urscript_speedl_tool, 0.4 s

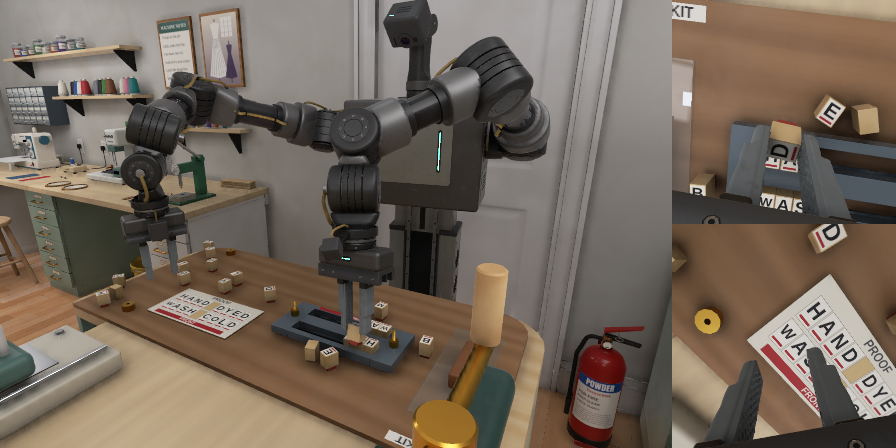R -363 341 779, 1 100 1, 83 -1 56, 36. L 25 343 565, 0 98 -18, -79 11 60, 23. Base. Camera 433, -1 30 95, 100 2 0

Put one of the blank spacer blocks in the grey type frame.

speedl(in_tool([0.146, -0.134, 0.016, 0.01, 0.00, 1.66]), a=5) # right
rq_move(171) # right
speedl(in_tool([-0.026, 0.066, -0.007, 0.06, -0.04, 1.72]), a=5) # left
rq_move(210) # left
set_base([0.000, 0.000, 0.000])
